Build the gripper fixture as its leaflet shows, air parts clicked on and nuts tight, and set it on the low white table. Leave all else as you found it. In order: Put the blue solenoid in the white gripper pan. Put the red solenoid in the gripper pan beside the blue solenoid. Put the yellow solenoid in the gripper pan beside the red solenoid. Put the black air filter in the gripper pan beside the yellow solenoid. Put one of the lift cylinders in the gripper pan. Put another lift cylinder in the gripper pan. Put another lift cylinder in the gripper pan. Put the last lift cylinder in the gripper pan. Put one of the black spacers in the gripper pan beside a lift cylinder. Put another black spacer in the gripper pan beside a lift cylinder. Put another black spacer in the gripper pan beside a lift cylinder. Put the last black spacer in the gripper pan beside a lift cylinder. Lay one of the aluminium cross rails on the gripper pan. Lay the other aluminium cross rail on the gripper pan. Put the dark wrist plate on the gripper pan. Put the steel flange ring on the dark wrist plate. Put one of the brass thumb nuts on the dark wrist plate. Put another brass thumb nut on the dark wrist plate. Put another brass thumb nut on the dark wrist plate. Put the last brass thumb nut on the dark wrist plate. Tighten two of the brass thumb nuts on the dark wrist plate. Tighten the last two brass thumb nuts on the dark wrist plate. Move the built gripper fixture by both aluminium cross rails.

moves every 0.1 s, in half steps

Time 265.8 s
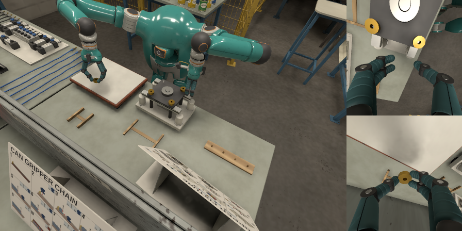C552 R415653420500596471600501502020t500481645i512520646m488516646e372601499 L531642401501600500529500596040t500529645i512472647m488473646e600602421

hold
L500500500
hold
hold
hold
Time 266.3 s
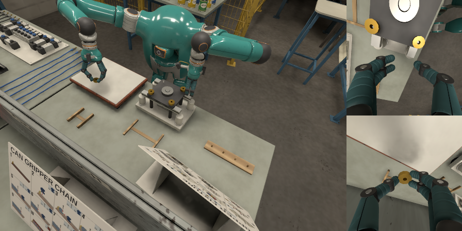C552 R415653420500596471600501502020t500481645i512520646m488516646e372601499 L531642402501600500529500596040t500529645i512472647m488473646e600602422

R507482501500498500500
R522466502500494500500
R553468505500486500500
R584478508500478500500
R602484510500474500500
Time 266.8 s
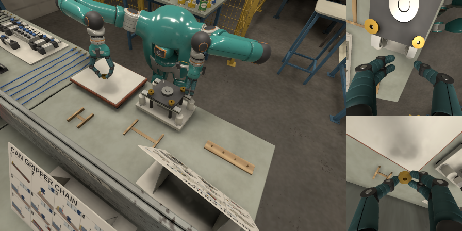C552 R429647421504596471599501515020t500481645i512520646m488516646e374599494 L531642402501600500529500596040t500529645i512472647m488473646e600602422

R611488510500472500500t500513495i500486495m500491497e529484441
R611490510500472500500t500511496i500487495m500492497e534482438
R611490510500472500500e541482434
R611490510502472499500e547482433
R611490510501472497500m500493498
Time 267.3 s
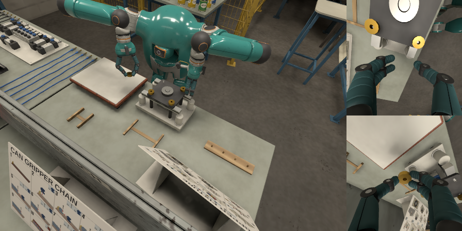C552 R460644425511596473591501540020t500481645i512519646m488516646e385594476 L531642402501600500529500596040t500529645i512472647m488473646e600602422

R611492510499472498500
R611490510500472500500
R605492508500474500500
R596494508499476498500
R582500507499478498500
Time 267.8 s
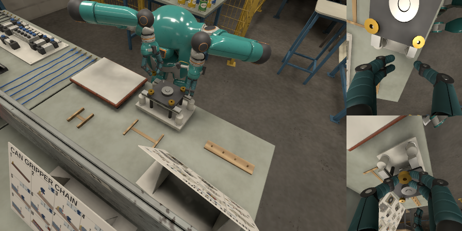C552 R489642428518596477579500562020t500481645i512519646m488516646e403591458 L531642402501600500529500596040t500529645i512472647m488473646e600602421

R567506506500482500500e552494469
R548516503500486500500
R526524502501490497500
R510520501
R503514501
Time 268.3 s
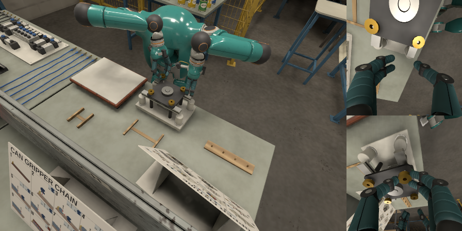C552 R498646428521596479573500569020t500481645i512519646m488516646e412592453 L531642402501600500529500596040t500529645i512472647m488473646e600603421

hold
hold
hold
R506504494
R510510490502500499500
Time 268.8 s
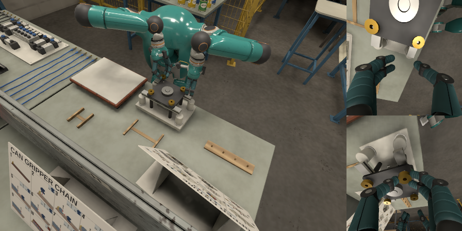C552 R499648428521596479573499569020t500481645i512519646m488516646e412593452 L531642402501600500529500596040t500529645i512472647m488473646e600603421

R507510492
R503506496
hold
hold
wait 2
R500502500502500499500
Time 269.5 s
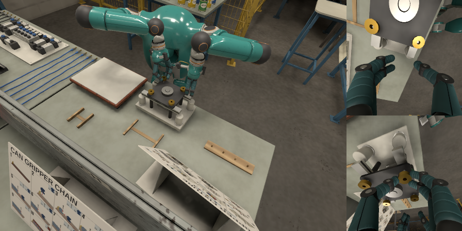C552 R500649427521596480573499569020t500481645i512519646m488516646e413594451 L531642402501600500529500596040t500529645i512472647m488473646e600603421

R500504500
R500506500
R500510500
R500510500
R500508500
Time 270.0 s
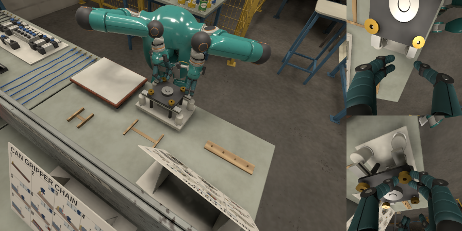C552 R500651427522596480573498569020t500481645i512519646m488516646e413595451 L531642402501600500529500596040t500529645i512472647m488473646e600603421

hold
Rt500513495i500487495
Rt500515495i500486495m500491497
Rt500517493i500484494m500490496
Rm500489496
hold
Rt500509497i500492497m500495498 L500492500500496500500t500498500i500502500m500501500
Rt500500501i500500501m500500501 L498478501500488500500t500495499i500504499m500504499
Rt500498500i500501500m500502500 L495474507500470500500t500499500i500501500m500501500
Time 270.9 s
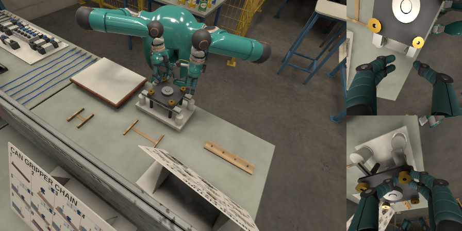C552 R500651427522596480573498569021t500480646i512520646m488517647e413595451 L530639402501600500522500598035t500527645i512474646m488474646e599602421

Rt500497500i500503500m500503500 L489484517500444500500
Rt500497499i500503499m500504499 L484496525500422500500m500498501
Rt500493500i500507500m500509500 L482504529498414501500e493480504
Rt500494500i500507500m500509500 L480510530498414501500
Ri500504501m500506501 L483514528501418502500
